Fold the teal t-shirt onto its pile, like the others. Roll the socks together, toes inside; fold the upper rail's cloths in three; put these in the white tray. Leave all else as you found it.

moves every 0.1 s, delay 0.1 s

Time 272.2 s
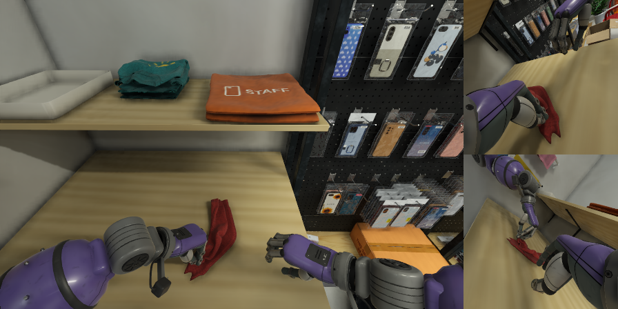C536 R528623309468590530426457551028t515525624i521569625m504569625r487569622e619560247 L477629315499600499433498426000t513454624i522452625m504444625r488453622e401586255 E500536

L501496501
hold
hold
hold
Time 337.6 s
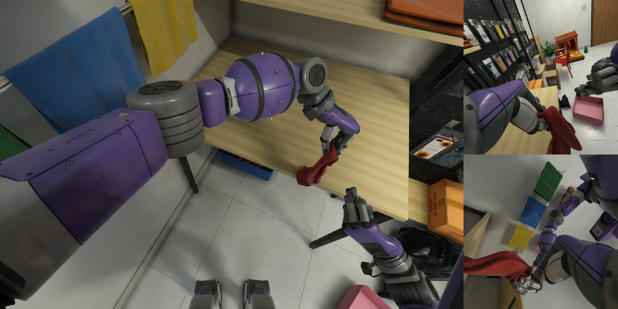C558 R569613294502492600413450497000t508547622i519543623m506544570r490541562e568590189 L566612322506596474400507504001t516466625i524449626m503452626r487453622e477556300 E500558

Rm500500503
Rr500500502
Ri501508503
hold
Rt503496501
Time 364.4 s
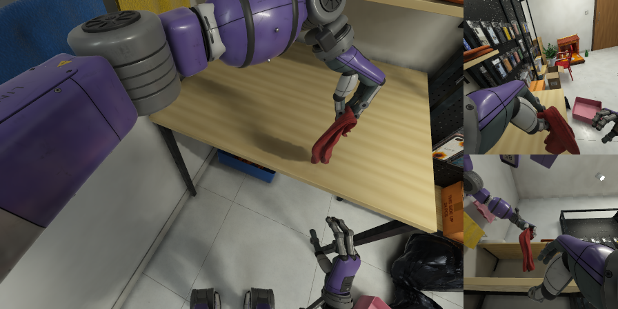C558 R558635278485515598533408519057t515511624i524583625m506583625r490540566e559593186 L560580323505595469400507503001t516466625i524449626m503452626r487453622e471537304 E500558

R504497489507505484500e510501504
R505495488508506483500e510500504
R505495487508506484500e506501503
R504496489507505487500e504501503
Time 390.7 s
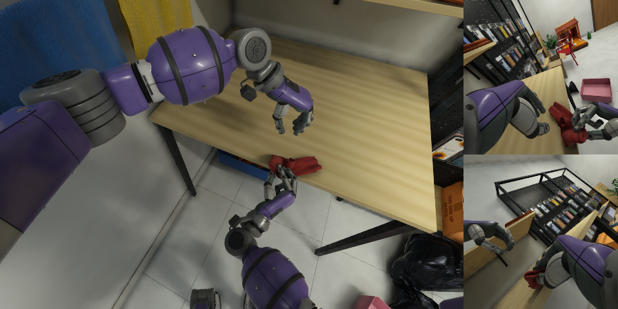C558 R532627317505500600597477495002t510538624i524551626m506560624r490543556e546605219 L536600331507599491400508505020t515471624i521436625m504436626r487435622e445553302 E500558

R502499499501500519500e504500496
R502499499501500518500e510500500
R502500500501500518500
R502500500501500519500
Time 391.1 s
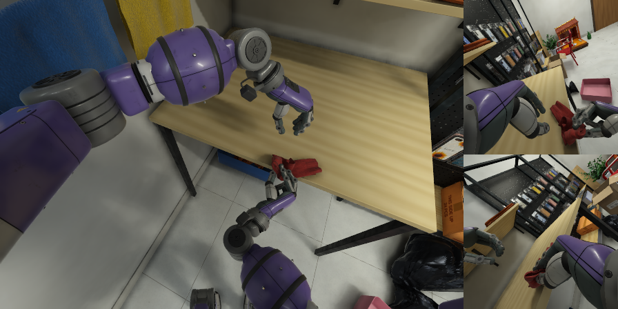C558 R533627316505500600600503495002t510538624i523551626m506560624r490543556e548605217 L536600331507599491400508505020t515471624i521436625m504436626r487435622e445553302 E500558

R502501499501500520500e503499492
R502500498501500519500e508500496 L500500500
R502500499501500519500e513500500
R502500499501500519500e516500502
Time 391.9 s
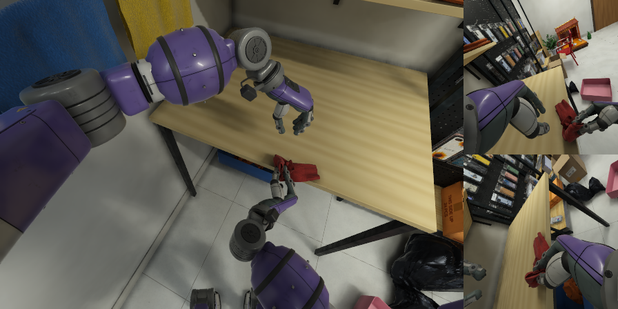C558 R535627315506500600581559495002t509538624i523551626m506560624r490543556e557604215 L536600331507599491400508505020t515471624i521436625m504436626r487435622e446553302 E500558

R503500500501500519500
R502501500501500519500
R502501499501500519500e510497494
R502500499501500518500
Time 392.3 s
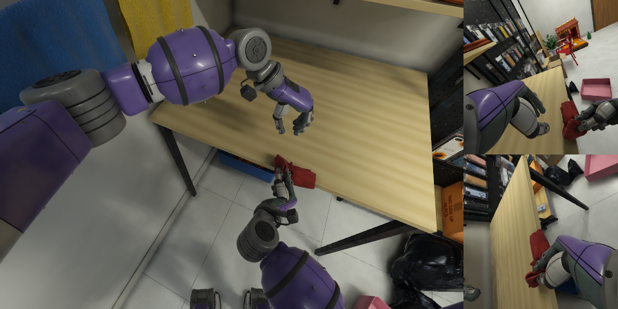C558 R536627315506500600564577496001t509538623i523550626m506560624r490543556e560603213 L536600331507599491400508505020t515471624i521436625m504436626r487435622e446553302 E500558

R502500500501500515500
R501501500501500511500
hold
R500500500500500502500
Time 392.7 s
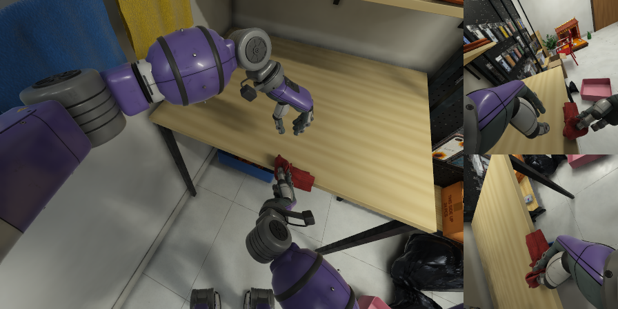C558 R536627315506500600547588497001t509538623i523550626m506560624r490543556e563602211 L536600331507599491400508505020t515471624i521436625m504436626r487435622e446553302 E500558

hold
hold
R502500500500500504500
R503500500500501508500
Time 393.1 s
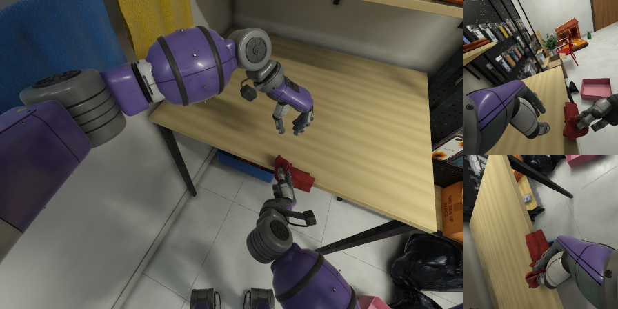C558 R536627315506500600546589497001t509538623i523550626m506560624r490543556e563602211 L536600331507599491400508505020t515471624i521436625m504436626r487435622e446553302 E500558

R504500499501502513500
R504501499502503517500
R504501498502503519500
R505500498502503519500
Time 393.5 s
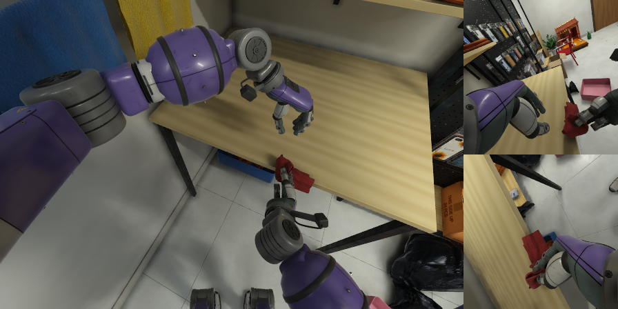C558 R538627314509500600527596498001t509539623i523550626m506560624r490543556e565601208 L536600331507599491400508505020t515471624i521436625m504436626r487435622e446553302 E500558

R505500498502503519500
R505500498502504519500
R505500498502504519500
R504500497503503519500e512494493
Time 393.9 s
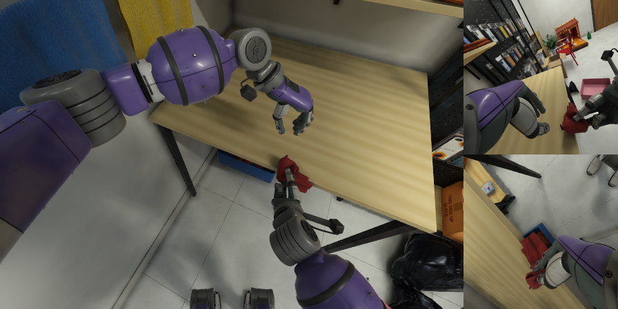C558 R541627313515500599496600500001t508539623i523550626m506560624r490543556e569599204 L536600331507599491400508505020t515471624i521436625m504436626r487435622e446553302 E500558

R504500497503503519500e512494492
R505500498503503518500
R504499498504503519500
R504500498504503518500
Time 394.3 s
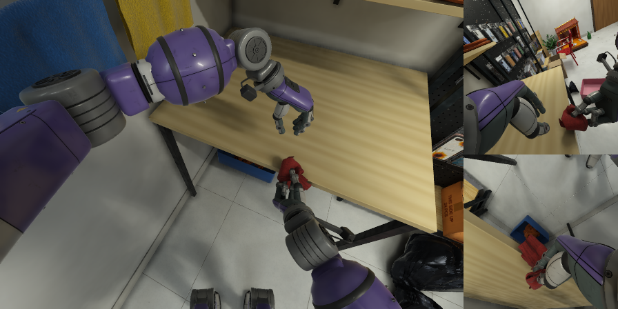C558 R542627312519500598473596505001t508539623i523550626m506560624r490543556e572597201 L536600331507599491400508505020t515471624i521436625m504436626r487435622e445553302 E500558

R505500498504503518500e514492494
R505500498504503519500e520491498
R505500498505503519500e521490499
R504501497505503518500e517491498
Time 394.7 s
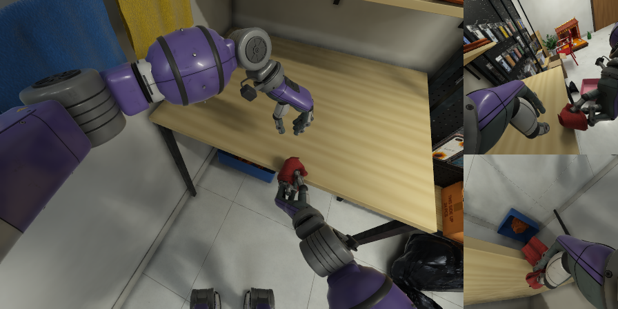C558 R545627311524500597445583513001t508539623i523550626m506560624r490543556e579593199 L536600331507599491400508505020t515471624i521436625m504436626r487435622e445553302 E500558

R504500497505502518500e513491496 L500500500
R505500498505501519500e508492493
R505500498505501519500e504494492
R505500498505500518500e500496491
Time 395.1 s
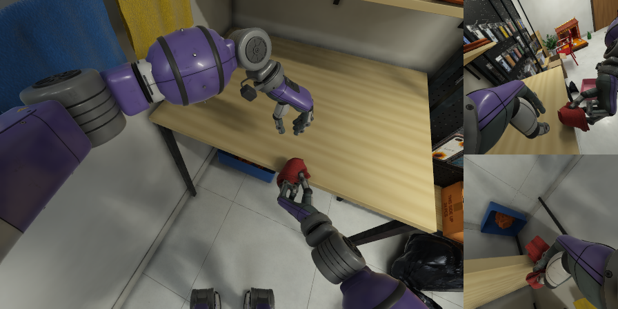C558 R546627310526500596428566520001t508539623i523550626m506560624r490543556e583590197 L536600331507599491400508505020t515471624i521436625m504436626r487435622e446553302 E500558

R504500498504500515500e497497491
R502500498503500512500e495499493
R501500499502500507500
hold
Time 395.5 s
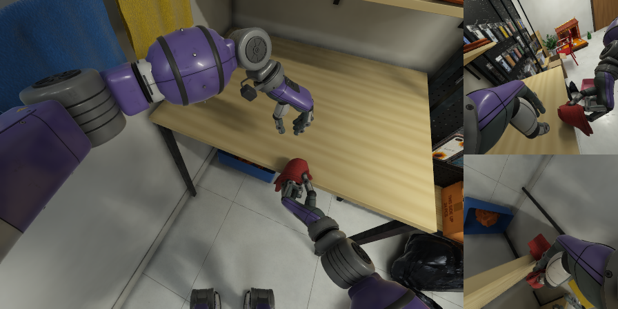C558 R548627309526501597416549523001t508539623i523550626m506560624r490543556e582589194 L536600331507599491400508505020t515471624i521436625m504436626r487435622e446553302 E500558

hold
hold
hold
hold
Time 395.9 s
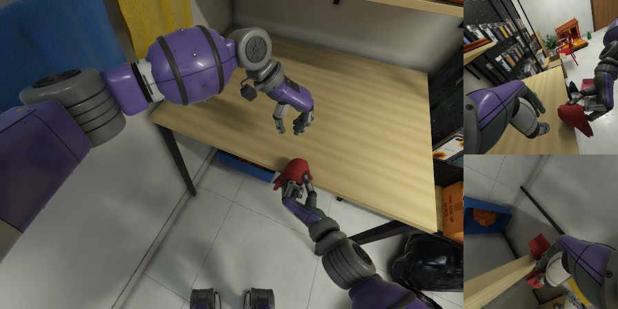C558 R548627309526500596416549523001t508539623i523550626m506560624r490543556e581589193 L536600331507599491400508505020t515471624i521436625m504436626r487435622e445553302 E500558

hold
hold
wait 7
R500498500501500504500
R501496500502500508500
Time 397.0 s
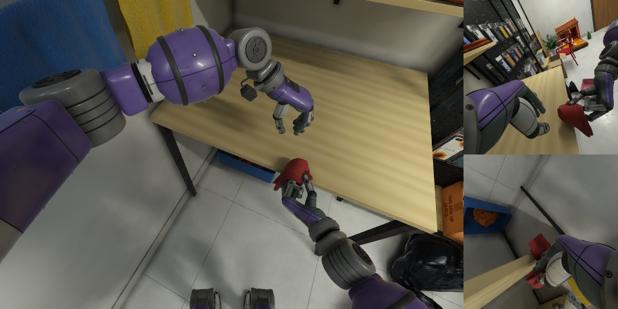C558 R548627309526500596416549523001t508539623i523550626m506560624r490543556e581589193 L536600331507599491400508505020t515471624i521436625m504436626r487435622e445553302 E500558

R502493499503499513500
R503491499505499517500
R503490499505499519500e484502491
R502490499505499519500
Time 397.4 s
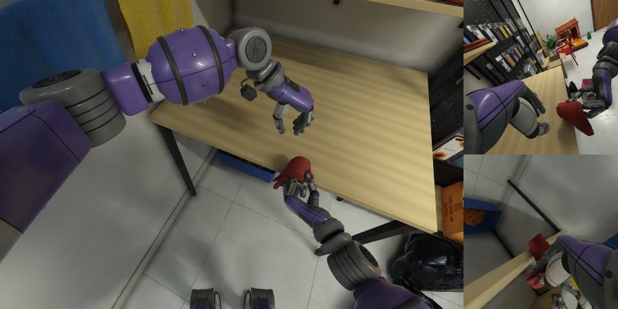C558 R549623309525500597407529524001t508539623i523550626m506560624r490543556e578589190 L536600331507599491400508505020t515471624i521436625m504436626r487435622e445553302 E500558

R502490499505499518500
R503489499505500518500e479505495
R503489499505499519500e478505496
R502490499505499518500
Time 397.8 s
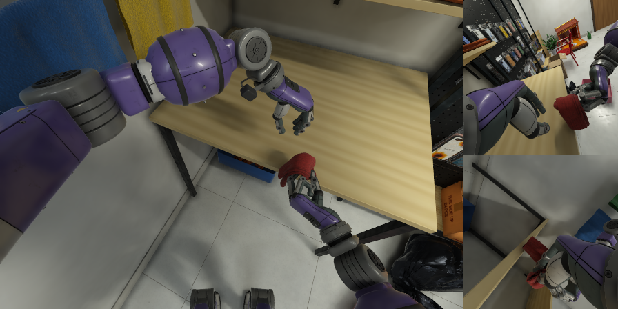C558 R550619309524500597403505524001t508539623i523550626m506560624r490543556e572590188 L536600331507599491400508505020t515471624i521436625m504436626r487435622e445553302 E500558

R503490501505499518500
R504490503504499518500
R505492505504499519500
R505494505505500519500
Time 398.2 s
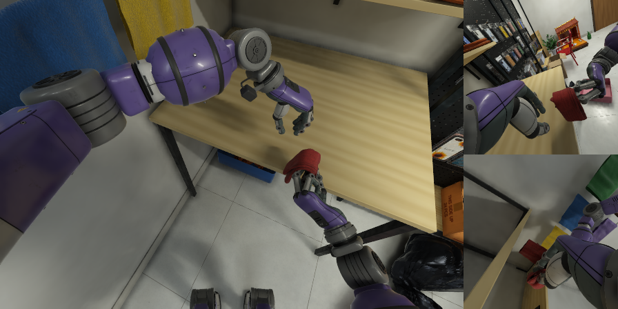C558 R551615309522500597405477522001t508539623i523550626m506560624r490543556e567592188 L536600331507599491400508505020t515471624i521436625m504436626r487435622e446553302 E500558

R505497505505500518500
R505497505504499519500
R505498505504499519500
R505498505504500518500
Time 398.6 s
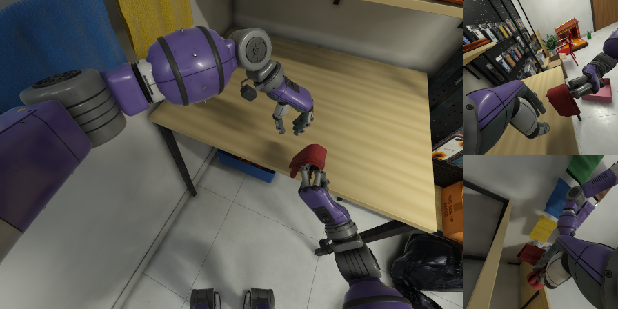C558 R553613311521500598417448518001t508539623i523550626m506560624r490543556e563595193 L536600331507599491400508505020t515471624i521436625m504436626r487435622e446553302 E500558

R505498505504500518500
R505498505504499518500
R504499504504499516500
R503499503503500513500
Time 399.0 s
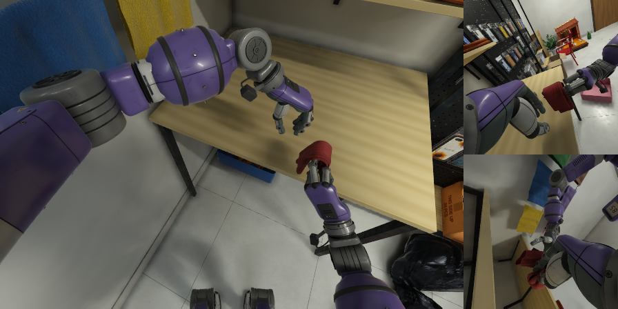C558 R555613314520500598433427514001t508539623i523550626m506560624r490543556e558598197 L536600331507599491400508505020t515471624i521436625m504436626r487435622e446553302 E500558

R503499502502500510500
R502499502501500507500
R501500501500500504500
hold
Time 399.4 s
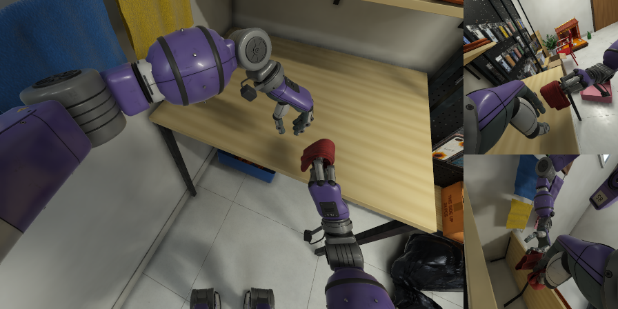C558 R556612314520500598443419512001t508539623i523550626m506560624r490543556e554599199 L536600331507599491400508505020t515471624i521436625m504436626r487435622e446553302 E500558

hold
hold
hold
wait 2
L503498499t500502500i500498500m500498500r500498500
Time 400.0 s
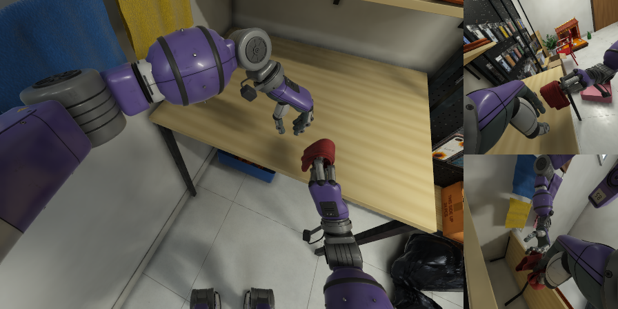C558 R556612314520501598444418512001t508539623i523550626m506560624r490543556e554600199 L536600331507599491400508505020t515471624i521436625m504436626r487435622e446553302 E500558

L506495499500501499500t500507500i500492500m500492500r500493500
L510491498501502499500t500513500i500487500m500487500r500490500
L512489497501502499500t500516500i500484500m500486500r500489500
L514489496501502499500t500518500i500483500m500484500r500487500
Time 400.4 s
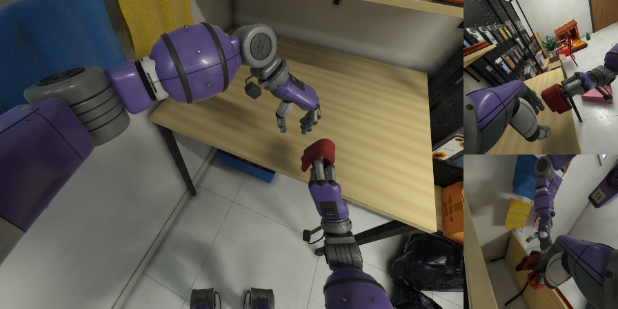C558 R556612314520501598444418512001t508539623i523550626m506560624r490543556e554600199 L539597330508599491401509507039t515480625i521426625m504426626r487427622e447553302 E500558

L514491496500503499500t500518500i500483500m500483500r500484501
L516492494501503499500t500515500i500486500m500485500r500483500
L516496493501503498500r500487499
L516499491501504498500
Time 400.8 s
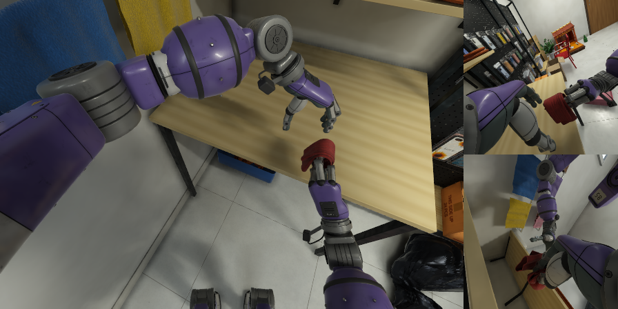C558 R556612314520501598444418512001t508539623i523550626m506560624r490543556e554600199 L545594328509599492401510510080t515501625i521406626m504406626r487407622e452551303 E500558

L515501491500504498500
L516502490500503499500
L514504491500503499500
L512507492501503499500
